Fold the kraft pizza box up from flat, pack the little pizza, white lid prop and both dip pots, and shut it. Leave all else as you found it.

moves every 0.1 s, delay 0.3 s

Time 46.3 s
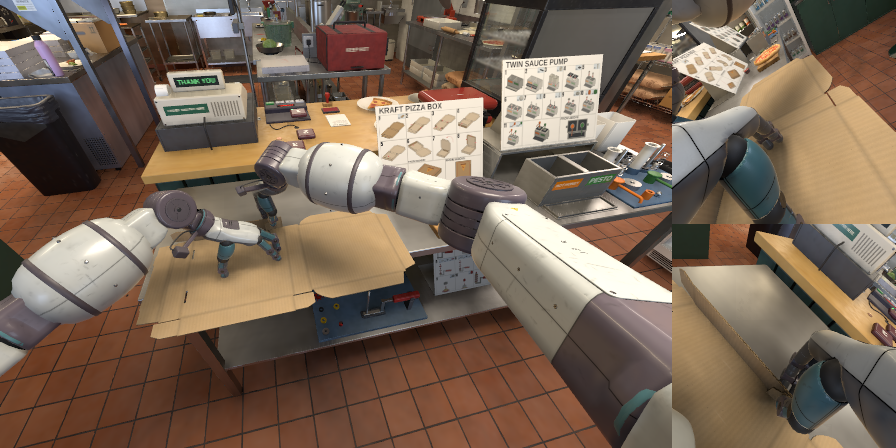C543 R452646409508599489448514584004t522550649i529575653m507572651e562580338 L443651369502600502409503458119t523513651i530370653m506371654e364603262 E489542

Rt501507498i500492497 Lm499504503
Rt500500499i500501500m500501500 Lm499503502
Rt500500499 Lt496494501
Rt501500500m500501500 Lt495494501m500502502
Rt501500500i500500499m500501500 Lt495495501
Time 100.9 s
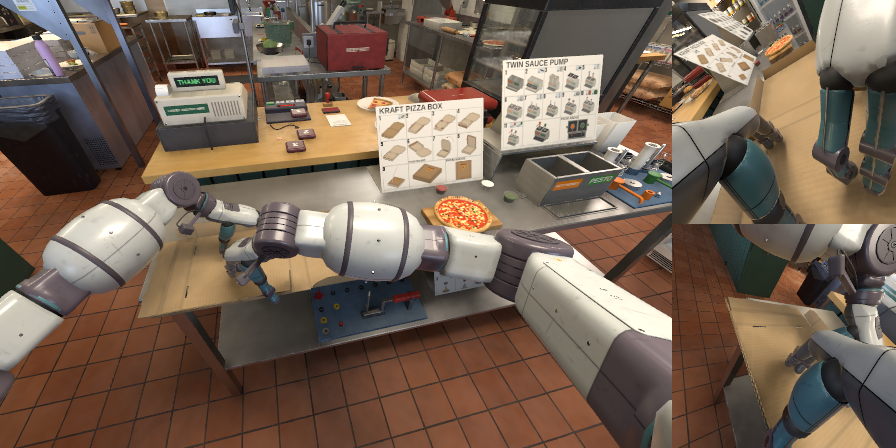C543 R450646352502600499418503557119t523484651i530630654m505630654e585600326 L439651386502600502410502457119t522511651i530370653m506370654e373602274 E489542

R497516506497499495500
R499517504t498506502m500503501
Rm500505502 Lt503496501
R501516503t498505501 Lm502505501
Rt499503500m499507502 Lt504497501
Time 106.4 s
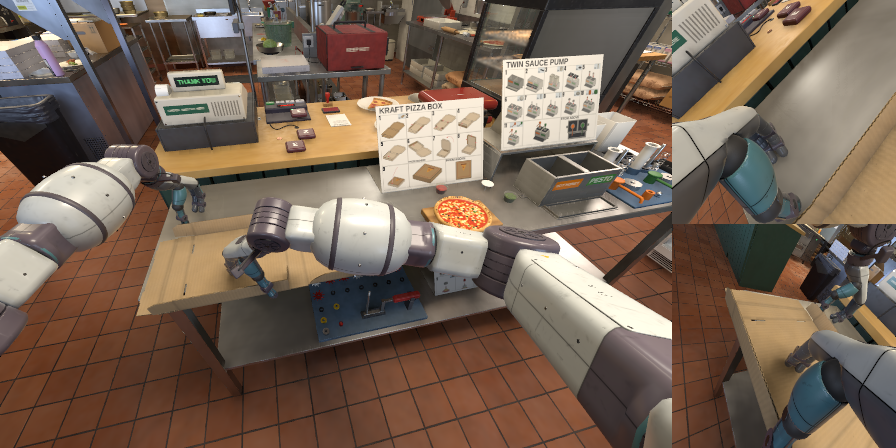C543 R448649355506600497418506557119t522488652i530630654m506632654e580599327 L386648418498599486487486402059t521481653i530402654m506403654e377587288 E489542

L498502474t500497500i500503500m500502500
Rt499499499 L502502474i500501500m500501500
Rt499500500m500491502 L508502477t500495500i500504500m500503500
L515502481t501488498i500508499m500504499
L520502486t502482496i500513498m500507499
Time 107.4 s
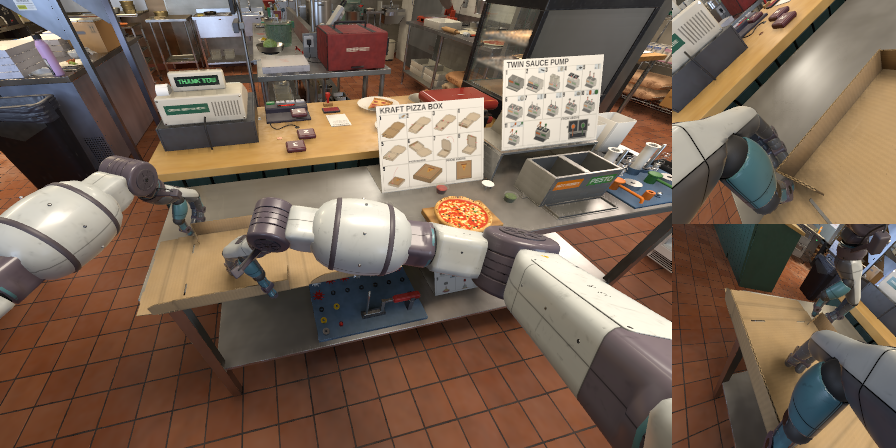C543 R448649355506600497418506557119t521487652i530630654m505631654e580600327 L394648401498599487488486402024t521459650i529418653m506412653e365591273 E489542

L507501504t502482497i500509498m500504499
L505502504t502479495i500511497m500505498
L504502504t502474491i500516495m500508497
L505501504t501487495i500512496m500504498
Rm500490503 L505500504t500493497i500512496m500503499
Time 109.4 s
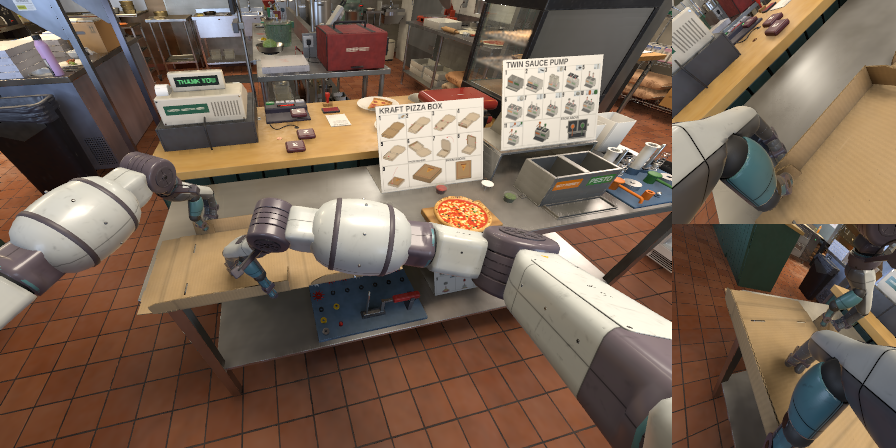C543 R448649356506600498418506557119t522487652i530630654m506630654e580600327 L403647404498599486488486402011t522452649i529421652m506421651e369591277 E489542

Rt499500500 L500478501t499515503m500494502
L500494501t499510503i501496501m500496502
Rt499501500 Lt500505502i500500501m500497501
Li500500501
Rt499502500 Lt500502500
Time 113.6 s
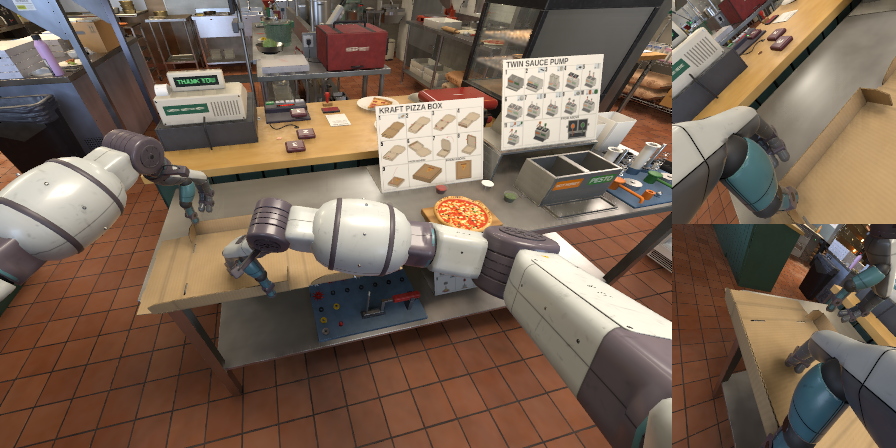C543 R448649355506600497418506557118t522491652i530630654m506630654e580599327 L403632400499599487485487402041t521472653i530411655m506411654e365587276 E489542

L505496439511524489500e468501432
L505498439511524489500e473498434
Rt499500500 L504499438511525489500e477495436
L504502438510525490500
Rt499501500 L503504438510524490500
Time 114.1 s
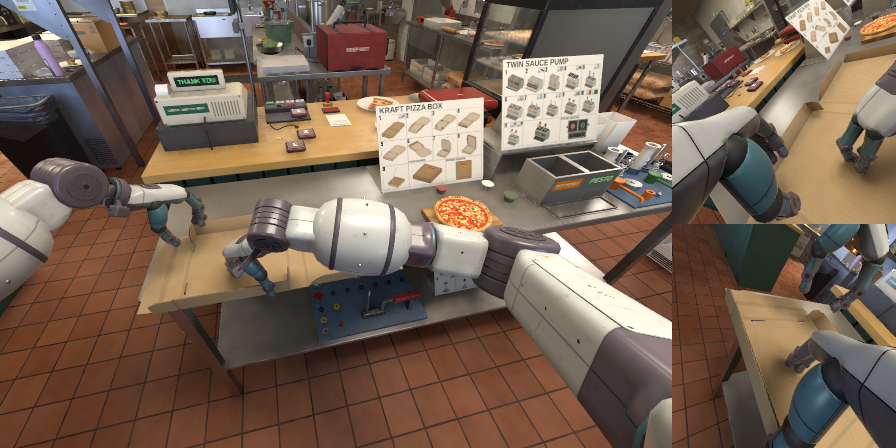C543 R448649355506600498418506557118t522492652i530630654m506630655e580600327 L407625372510599505452509413056t521480653i530404655m506404654e348587247 E489542

L502508438511524489500
L500513439511524489500
Rt499500500 L499523446510524490500
L498533457508521491500
Rm501493502 L497542477505514494500e507519489
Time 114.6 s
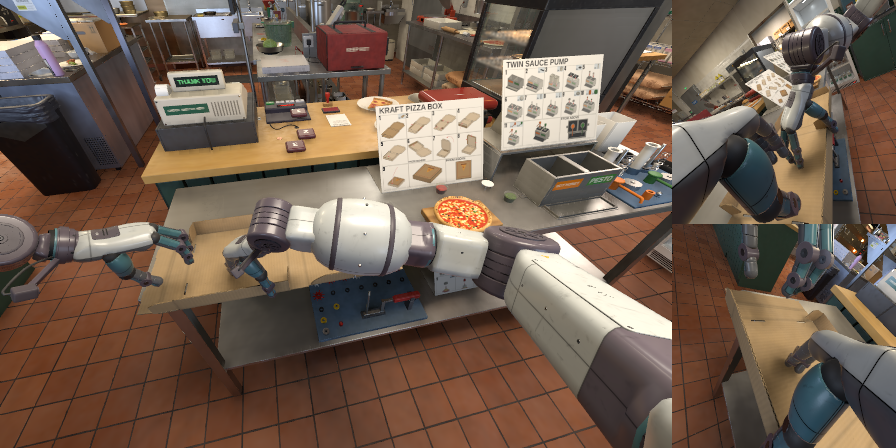C543 R448649355506600498418506557117t522492652i530630654m506630655e580600327 L409626341530594517425534443056t521480653i530404655m506404654e338584216 E489542

L496543497e508521502
L495529513499502499500
L493512522
L491501526
L491501526
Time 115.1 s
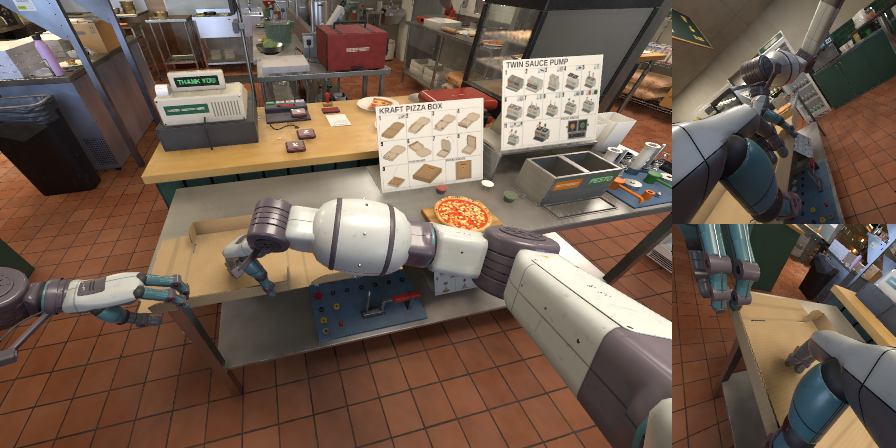C543 R448649356506600498418506557118t522491652i530630654m506630654e580599327 L409642327543588519418547467056t521480653i530404655m506404654e340589205 E489542

L493501525
L496500526
L503501526
Rt500501500 L510501524e507507522
Rt501500500 L516501520t498500500e506505518
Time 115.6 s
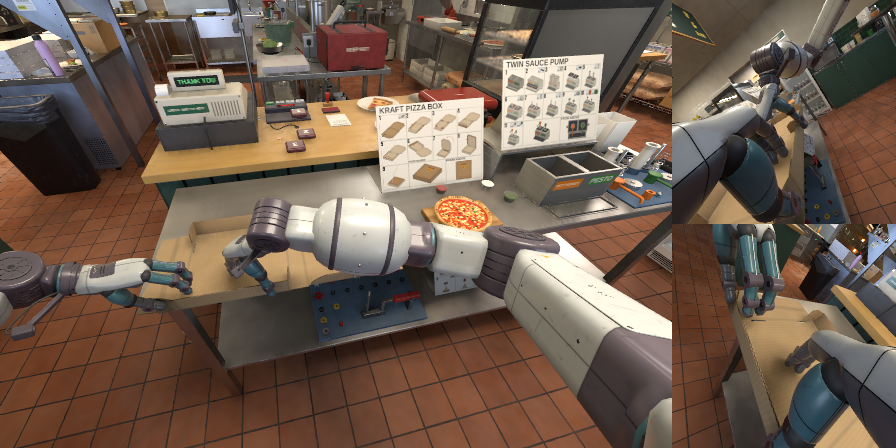C543 R448649355506600498418506557118t522491652i530630654m506630654e580599327 L406642339544588517418547467056t523480653i530404655m506404654e344597215 E489542

Rt501500500 L519500515
Rt500500501 L523502507
Rt499500500 L524502500t499498500
Rt499501500 L523502493t500498500
Rm501494503 L519502489
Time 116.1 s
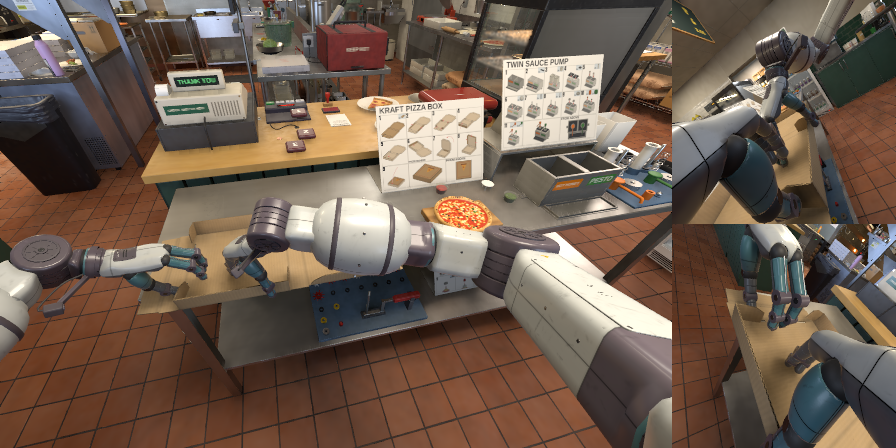C543 R448649356506600498418506557118t523491652i530630654m506630654e580599327 L413642348543588517418547467058t521482653i530404655m506404654e347601225 E489542

L511501492t501498500
L504500497
L500496501t502498500
Rt498501500 L499488502
Rm502494502 L499476502e493487501
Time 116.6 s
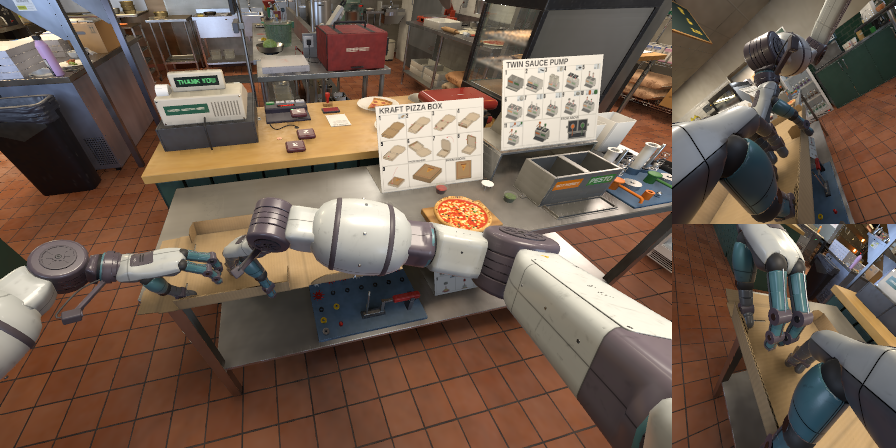C543 R448649356506600498418506557119t523491652i530630654m506631654e580600327 L422642345543589518418547467056t520480653i530404655m506404654e348602223 E489542

L499470501
L499478501t501500500
L500492501t500501500
hold
hold
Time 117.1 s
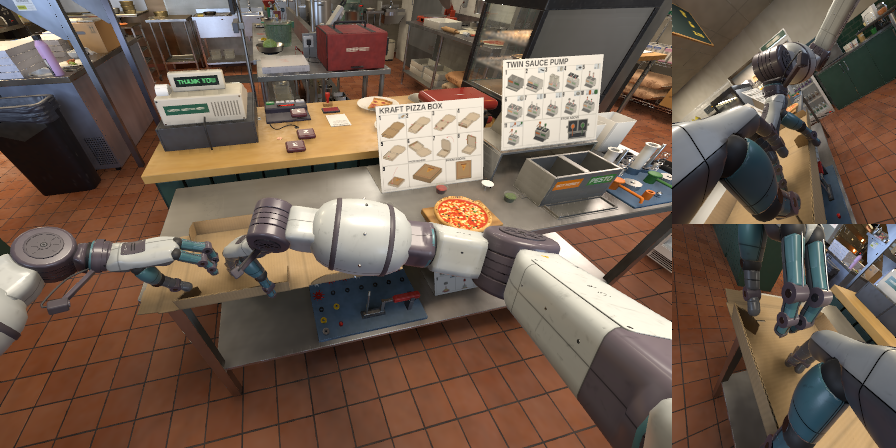C543 R448649355506600498418506558118t523491652i530630654m506630654e580600327 L422632345543588518418547467055t522479653i530404655m506404654e345598223 E489542

Rt498501500
hold
hold
hold
hold
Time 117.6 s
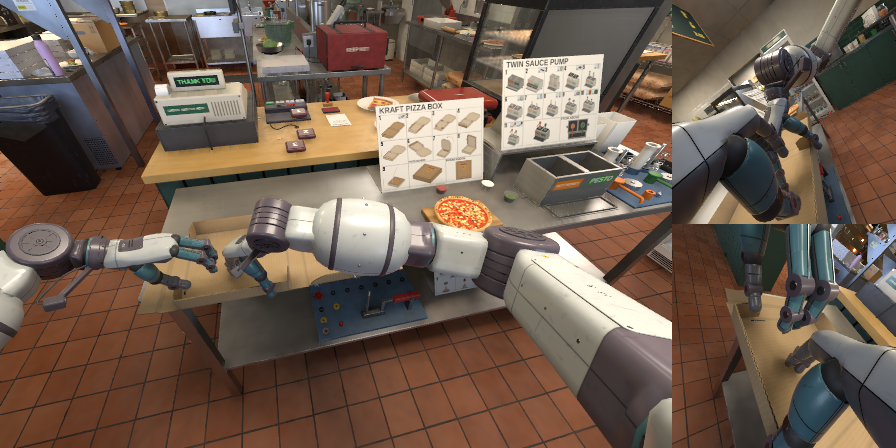C543 R448649355506600498419506558118t522491652i530630654m506630654e580600327 L422631345543588518418547467055t522480653i530404655m506404654e345597223 E489542

hold
hold
hold
hold
Rt498501500
Rm501494503
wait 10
Rm502494502
hold
hold
Rt499500500
hold
L494496500500499500500t500497500i500504500m500503500
L483485498500497499500t500495500i500506500m500505500
L467480494501494498500
Rm501495502 L452488490502490497500t500498499m500500501e486478464
L444501486503487496500t500489498i500507498m500503499e487477456
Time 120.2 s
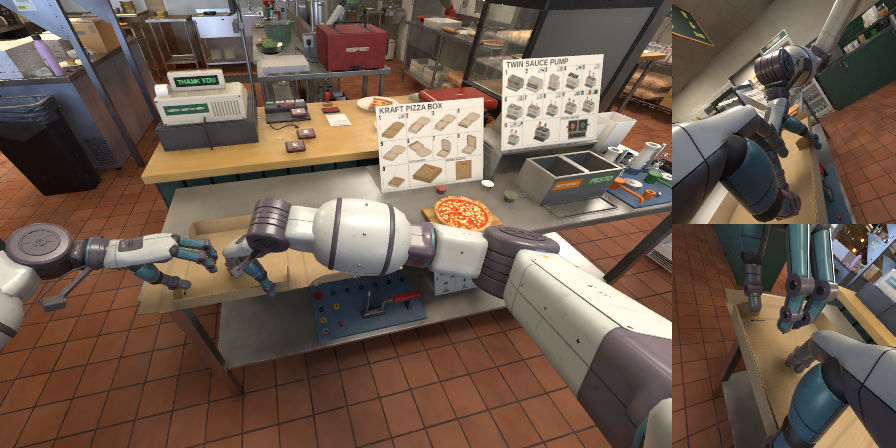C543 R448649355506600498419506558118t522491652i530630654m506630654e580600327 L421631344543588518418547467054t522479653i530404655m506404654e345597223 E489542

L440509486503486495500t500499500i500501500m500502500e489479455
L442517487503486495500t500495500i500504500e494485459
L446528489502486495500t500504501i500497501e498493465
L457538492503486496500e504506470
L473552495503486496500e514530475
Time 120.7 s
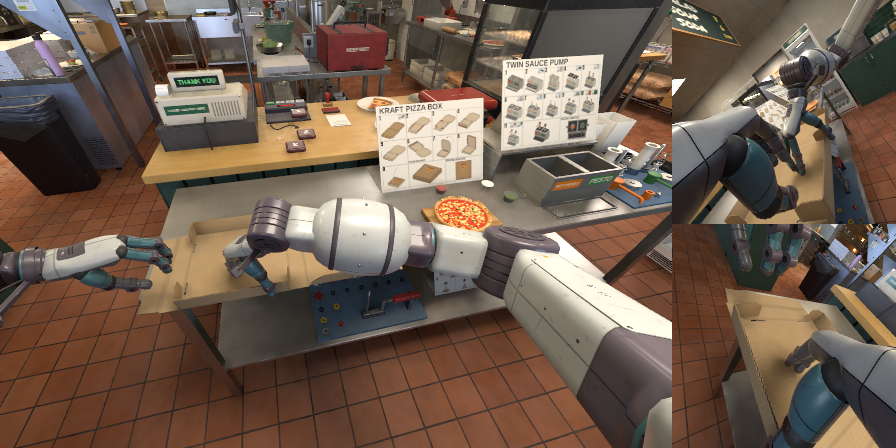C543 R448649356506600498419506558119t522491652i530630654m506630654e580600327 L399626340544585529428552455038t522470652i530413654m506410654e339587206 E489542

L489555499502488497500t500502500e520542481
L500552501501493498500e519540492
Rm501494503 L506539505
Rt500501501 L510524509
L512509513
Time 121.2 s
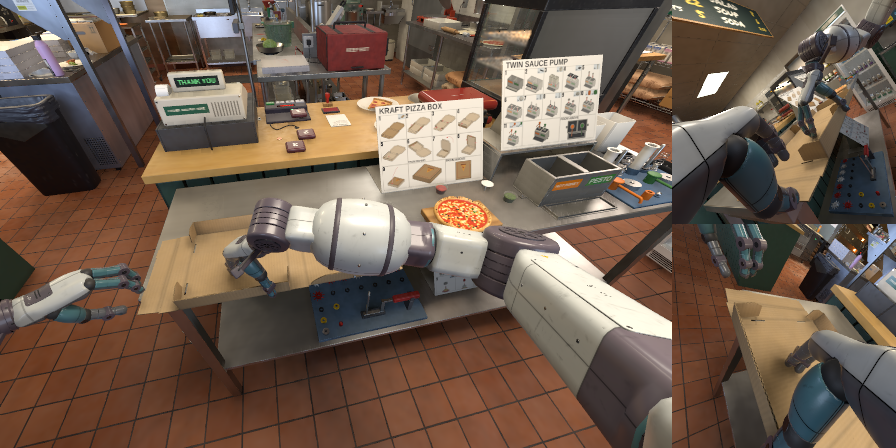C543 R448649356506600497418506558119t522491652i530630654m506631654e580600327 L381645336542580543444560443043t522473653i530410655m506410654e343594192 E489542

L513501513
L512495511
L506487507499500501500
L501484505498500501500
L499483509499502501500e492486510
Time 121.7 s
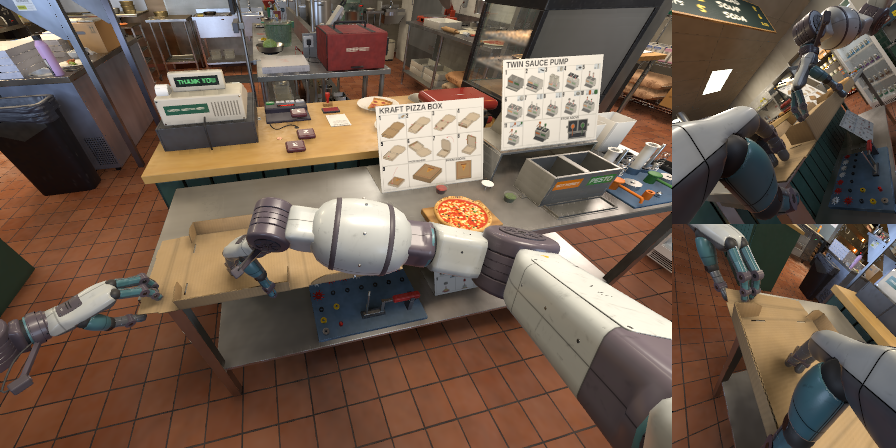C543 R448649355506600498418506557119t522489652i530630654m506631655e580599327 L386655340541580544445561442044t522474653i530410655m506410654e347604195 E489542

L498488515499504501500t500498500e495493518
L497492520499506501500
Rm501493502 L498495522498507501500
L497494524498508502500t500496500
L497494524498508502500
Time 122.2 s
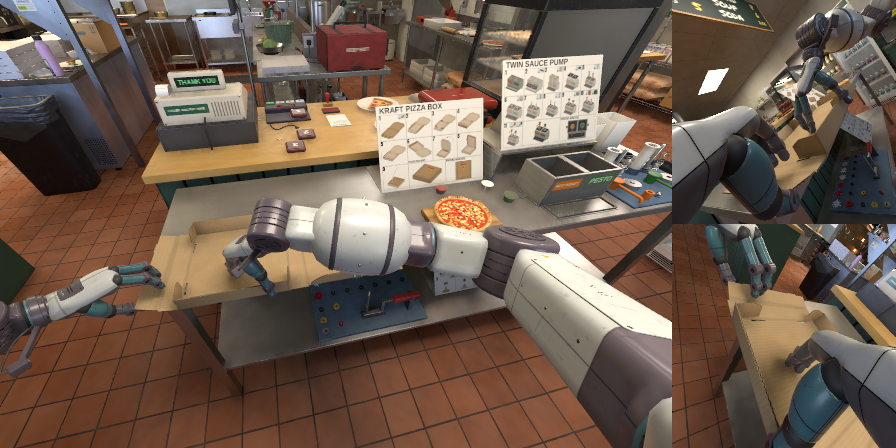C543 R448649356506600498418506557119t522490652i530630654m506631655e580600328 L387647344541581542443559443045t522476653i530410655m506410654e344599199 E489542

L497494524498507502500
L498494523498507501500t500496500
L497494523499507501500t499495500
L499493521499507502500
L502491518498505503500t499495499e501493525
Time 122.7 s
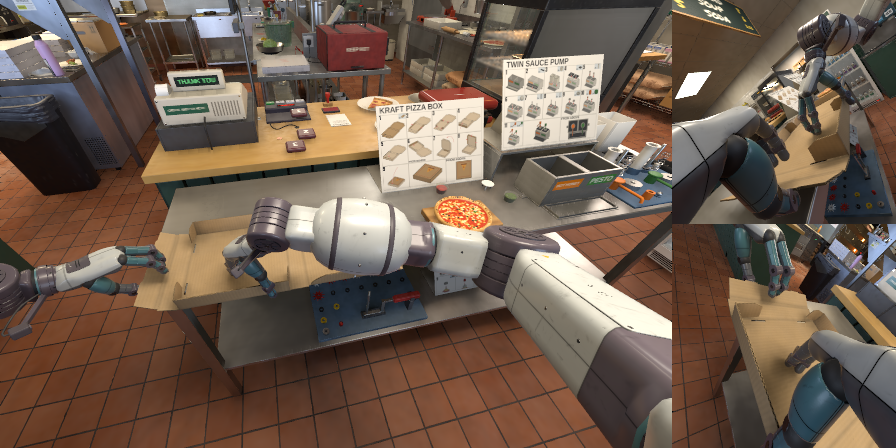C543 R448649355506600498418506557119t522490652i530630654m506630654e580599327 L386644354544583534434556449045t522476654i530410655m506410654e347602215 E489542

Rt499502500 L507487513497503504500
L510485508497501505500
L514484506497500505500
L516484506497500505500
Rm502494502 L519487506497500505500
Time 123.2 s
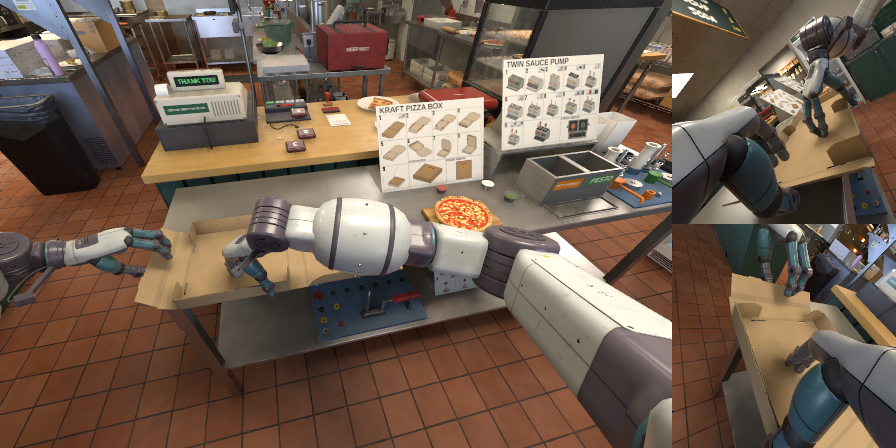C543 R448649355506600498418506557119t522490652i530630654m506630654e580599327 L387640362545585528428553455044t521474654i530410655m506410654e348601228 E489542

L520488507497500504500t501496499
L521491507496500504500
Rt500501500 L521492507497500504500t501496499
L518495506497500504500
Rm501494503 L510498504t501496499
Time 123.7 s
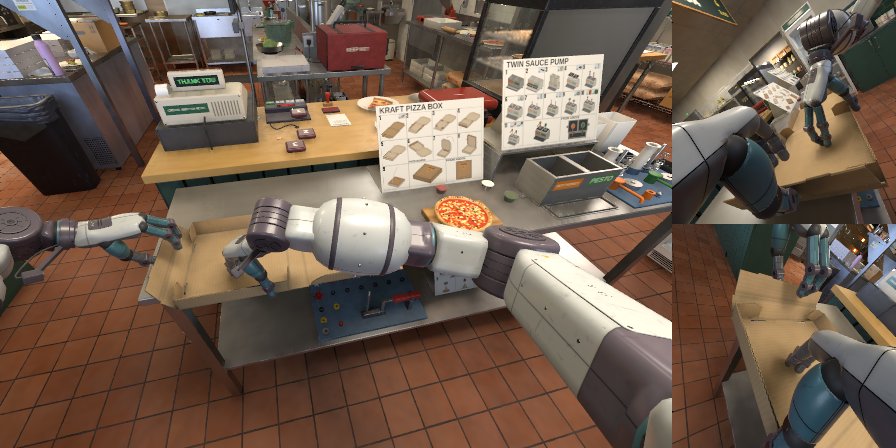C543 R448649355506600498418507557119t522491652i530630654m506630654e580599327 L395632364536590523423543452044t520474653i530410655m506410654e347596232 E489542

Rt499501501 L497495502500501500500t501499500i500501500e498494502
L481484500501503499500t501495500i500504500m500501500
L464478501501507497500t501489498i500508498m500504499
Rt499502500 L449488504501511496500t502485497i500509498m500505499
Rt499502500 L440505509501513495500t500503500i500498500m500501500
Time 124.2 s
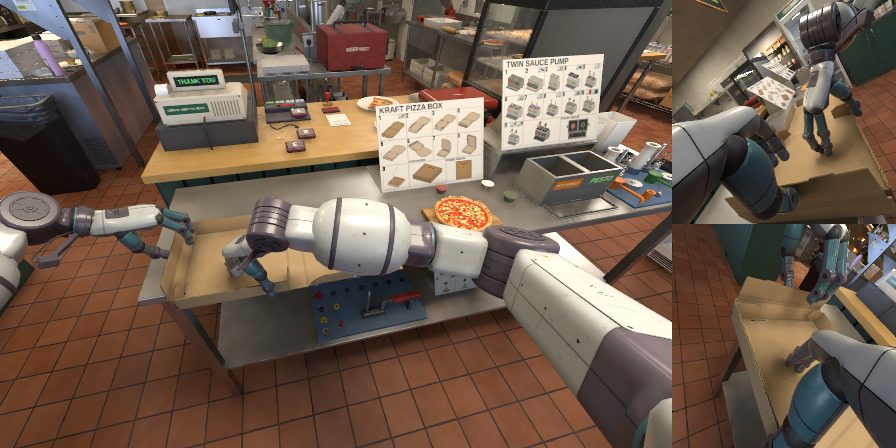C543 R448649355506600497418507557118t522491652i530630654m506630654e580599327 L401629366532593520421537451043t521473653i530410655m506410654e347594235 E489542

L438517512501514495500t499508502e516501540
L446526512501513495500e520498547
Rm501493503 L458533511501512496500t500504501e523497550
L470539510501511497500
Rm501493502 L485543508500508499500
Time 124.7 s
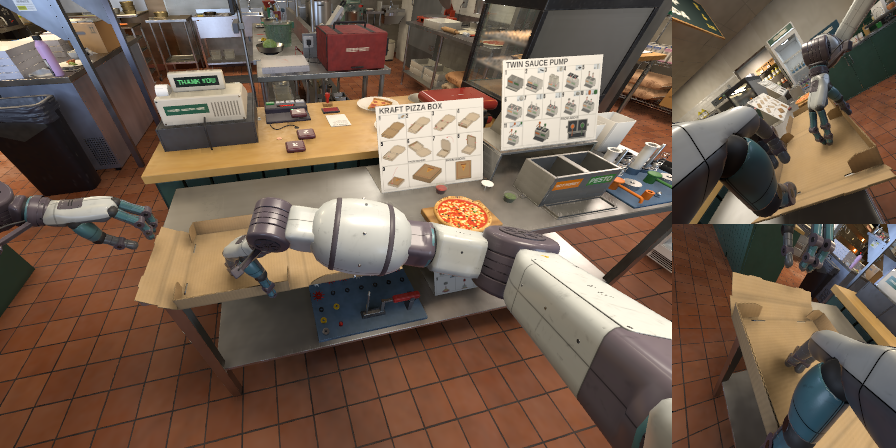C543 R448649355506600498418506557119t522491652i530630654m506631654e580600327 L378625368541590516417545467034t521468652i530414654m506413654e350593246 E489542

Rt500501500 L498541506499505500500
L503529504
L501514502
hold
Rt499501500
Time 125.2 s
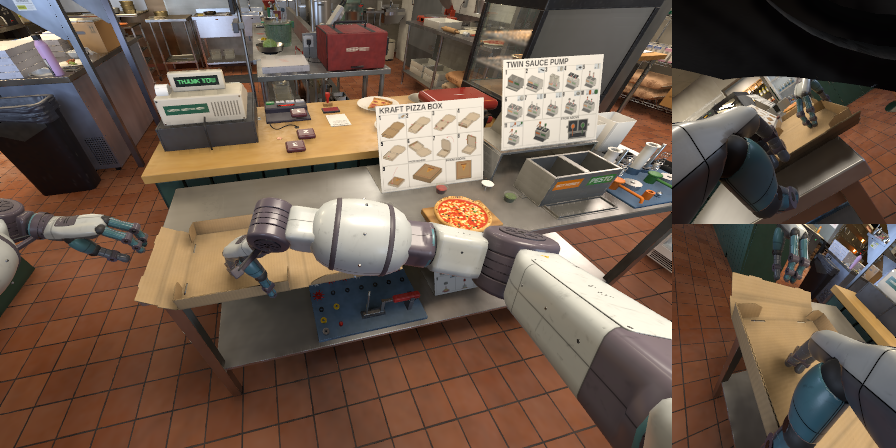C543 R448649355506600498418506557119t522491652i530630654m506630654e580600327 L366643371550586511416551482039t521472653i530413654m506412654e362593267 E489542

hold
Rm501494503 L499502502500500500500
hold
Rt500501501
hold
hold
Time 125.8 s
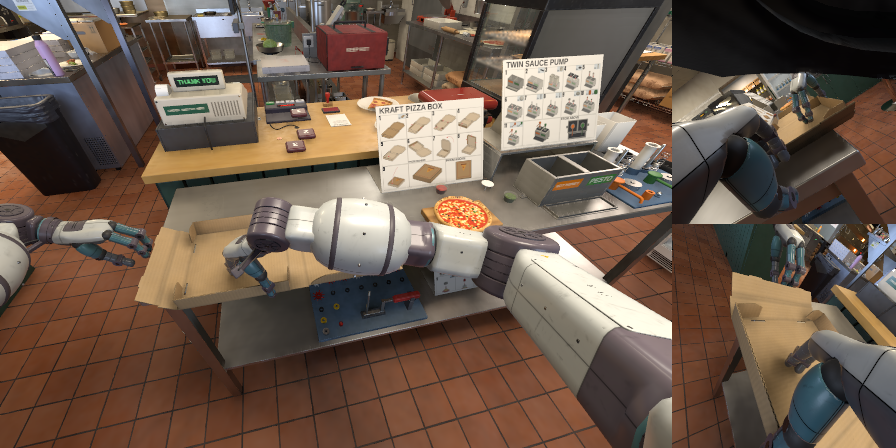C543 R448649356506600497418506557118t522492652i530630654m506630654e580599327 L366646371549587511415550482039t521472653i530413654m506412654e363594268 E489542

Rt499501500
hold
hold
hold
hold
Rm501494502
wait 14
Rm502493502
hold
hold
Rm501493502
hold
hold
hold
Rm501493503
hold
hold
hold
hold
hold
hold
hold
hold
hold
Rm501493503
hold
hold
hold
hold
hold
hold
L508499503500500499500
L516497505500501498500
L521495507501501497500
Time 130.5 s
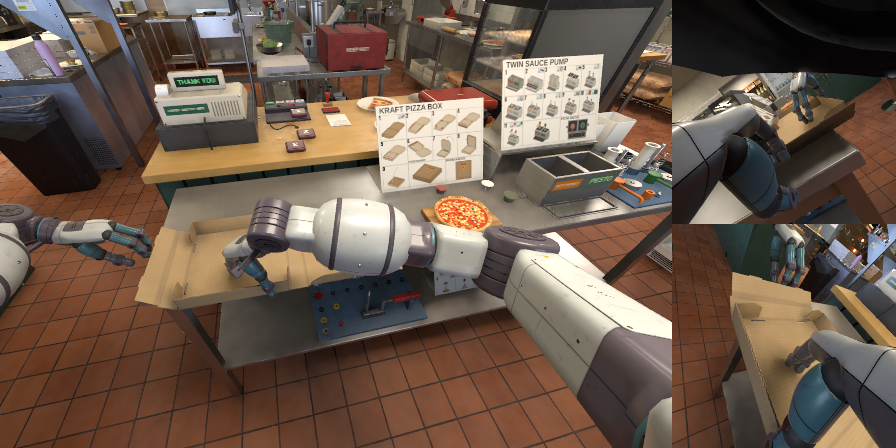C543 R448649356506600498418506557119t522490652i530630654m506630654e580600327 L366646371549587511415550482039t521472653i530413654m506412654e363594269 E489542

L522496507500500496500m500497501
L524498507500500496500m500495502e501507496
L525500508500501495500i500497501m499493503e503507498
L525501508500501494500
L523501507500501493500i500499500m499496502
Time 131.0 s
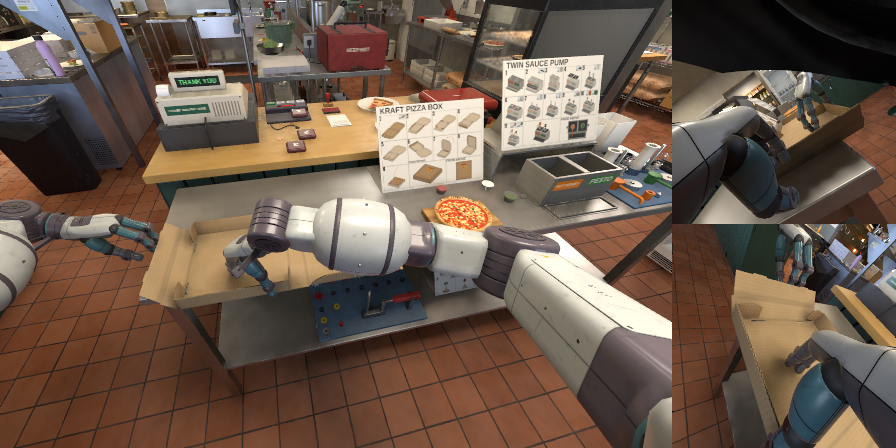C543 R448649356506600498419506558119t522490652i530630654m505630655e580600328 L374641373553584512418554483036t521472653i530414654m506416652e363596267 E489542

Rt500501500m502493502 L523501507501500492500
L523502508501500491500m500500501
L523503507501500492500m500500501
L523503507m500499500
L522505506500500500500m500499500
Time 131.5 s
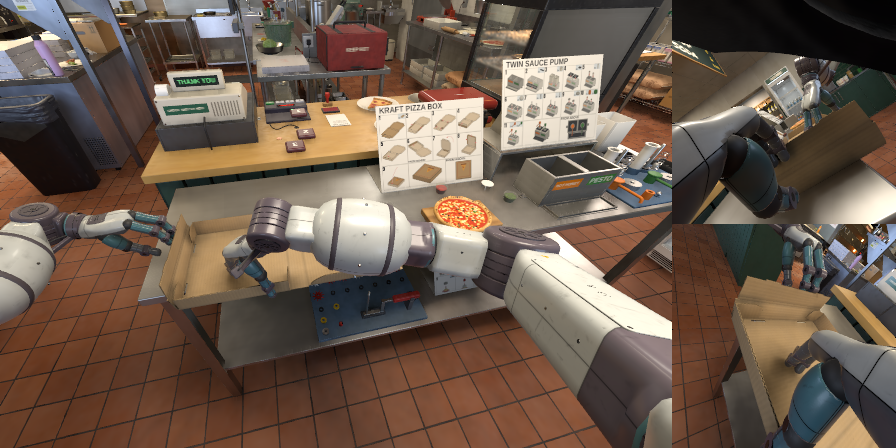C543 R448649355506600498418506557118t522491652i530630654m506630654e580600327 L386639375563576514425565485041t521472653i530412654m506410655e365600266 E489542

L522508506499500505500t500499500i500500501m500500499
L520513506497500512500t500497500i500498501m500501500e495497495
L517514505496500518500t500494499i500500501m500502500
Rt498501500m502494503 L510512504497500514500t500499500i500495501m500500501
Lt500501500i500494501
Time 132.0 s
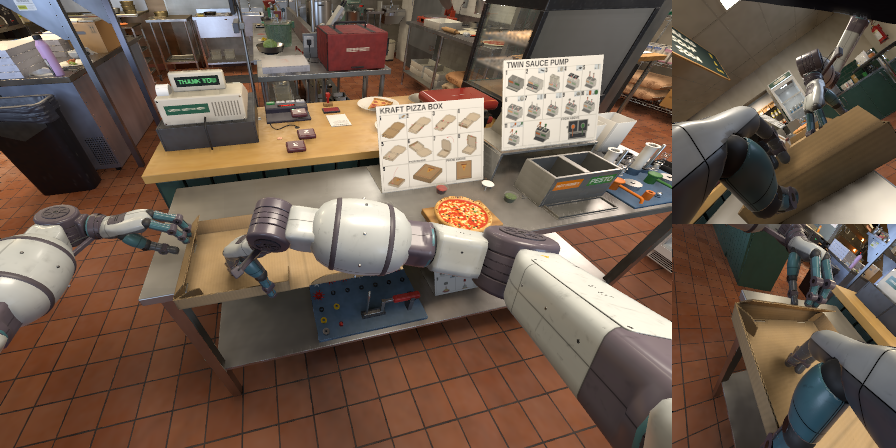C543 R448649356506600498419506558118t523491652i530630654m505630654e580600327 L395639377566574514427567485037t521472653i530416654m506414654e369605266 E489542

Li500494501m500497501
Li500499500m500496501
Li500501500m500496502
Lm500496502
hold
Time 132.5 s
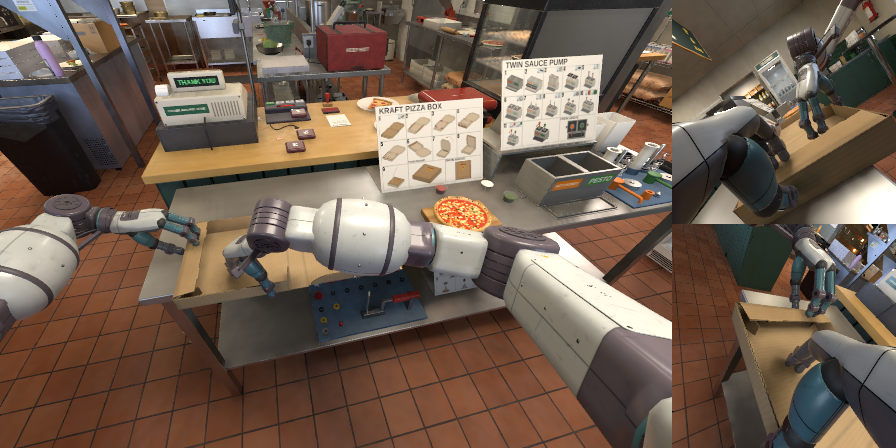C543 R448649356506600498418506558118t522491652i530630654m506631655e580600328 L398642378553584512417554483037t521470653i530412655m506415653e366602265 E489542

Rm502493502 Lm500495502
Lm500495503
hold
Rt499501500
Lm499497502
Lm499498502
L499506501
L497506501m500499501
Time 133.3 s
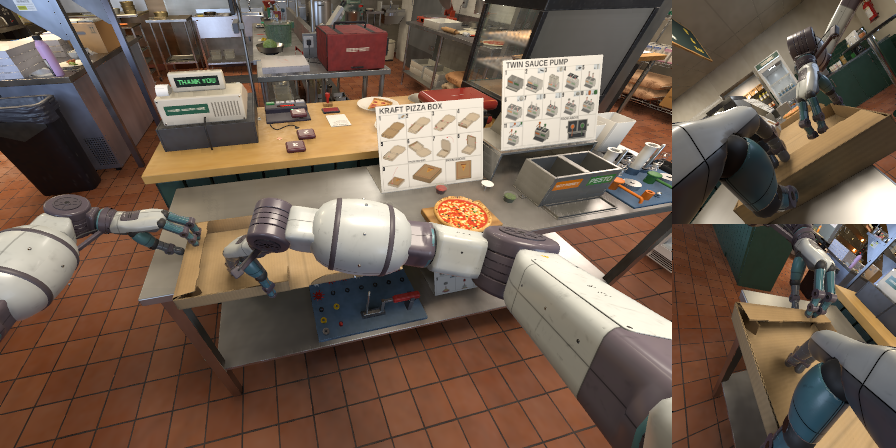C543 R448649356506600498419506558118t522492652i530630654m506630654e580600328 L398642378553584512418554483038t521470653i530413655m506412655e366602265 E489542

L497506501
hold
Lm500502500
Lm500502499
Lm500503499
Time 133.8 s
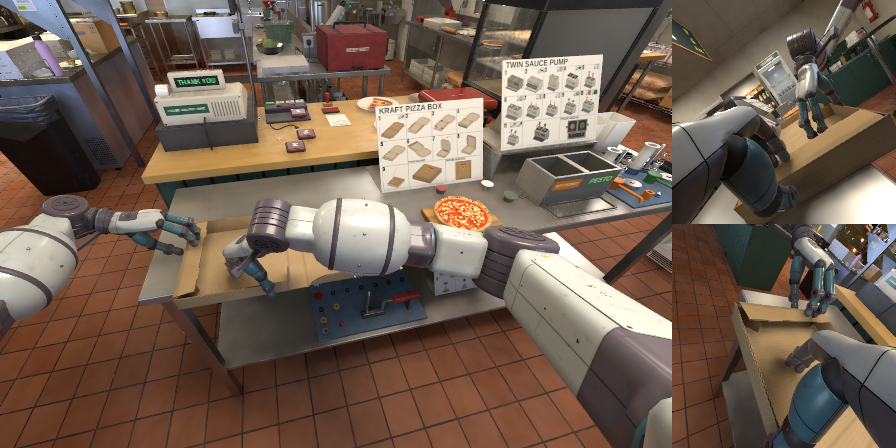C543 R448649356506600498419506558118t522492652i530630654m506631654e580600327 L398642378553584512418554483039t521471653i530413655m506410656e366602265 E489542

Lm500504499
hold
L499506501m500504499
Lm500505499
hold
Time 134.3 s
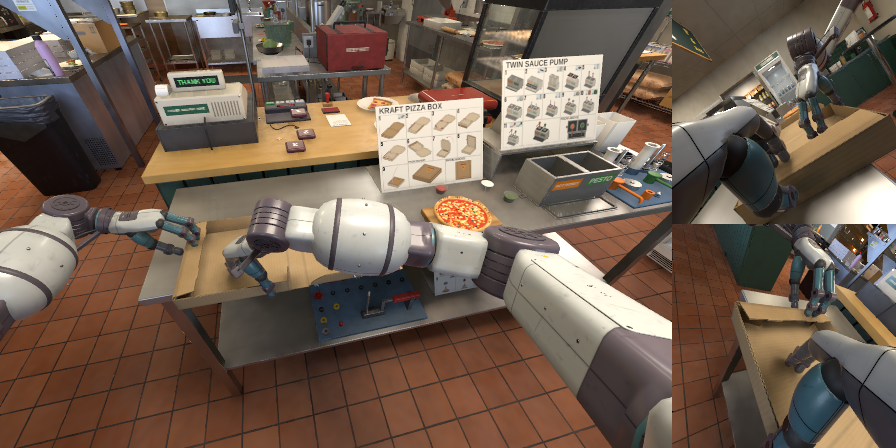C543 R448649356506600498419506558118t522492652i530630654m506631654e580600327 L398642378553584512418554483039t521471653i530413655m506410655e365602265 E489542

Lm500505499
Rt499501500 Lm500506499
hold
Lm500507499
Rt499501501 L497506501
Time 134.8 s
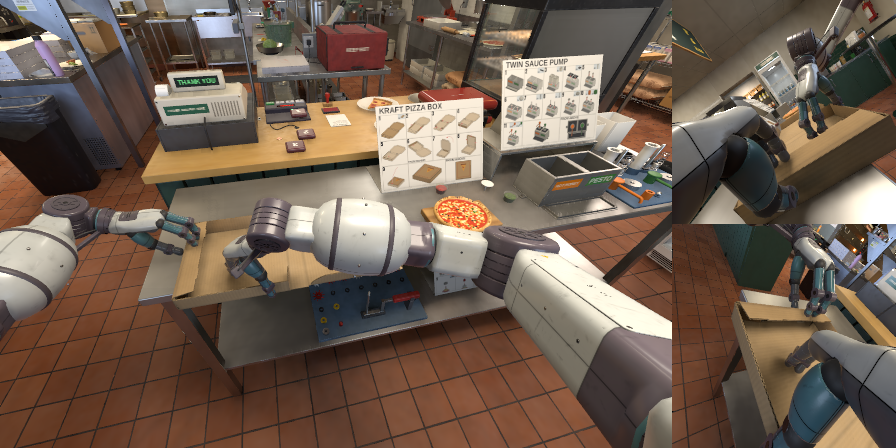C543 R448649356506600498419506558118t522492652i530630654m506631654e580600327 L398642378553584512418554483038t521471653i530413655m505411655e365602265 E489542

hold
Lm501507499
Rt499501500 L497507501
Lm501507498
Rm501492502 Lm501508498
